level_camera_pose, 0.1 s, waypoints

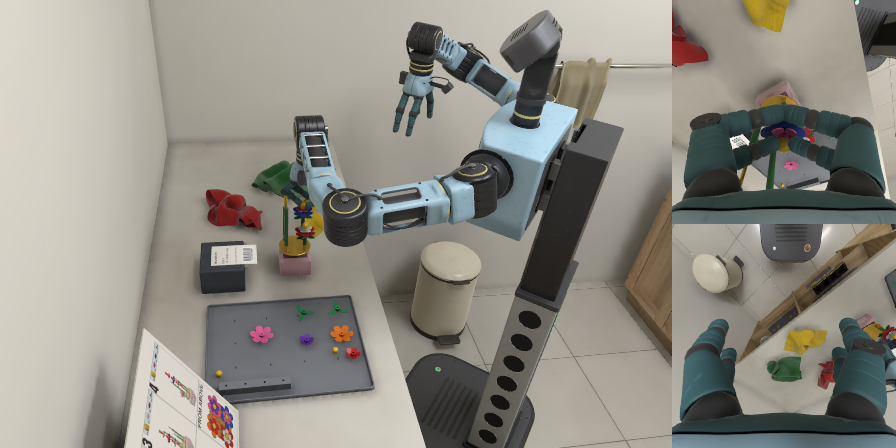R 244 666 1387, 0 100 0, -53 0 -85, 112, tips 19 -66 131, 19 66 131, -19 66 131, -19 -66 131. L -29 847 1225, 0 100 0, 93 0 -37, 0, tips 19 5 108, 19 -6 108, -19 -11 108, -19 12 108. Base. Camera 1855, 3 59 81, 100 -6 0
R561667597500600500447500415112t500500500i500500500m500500500r500500500 L493712556500600500593500463000t500500500i500500500m500500500r500500500 B500500500

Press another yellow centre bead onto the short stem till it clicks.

L493713557500600500593500464000t500496498i500506496m500507496r500493496
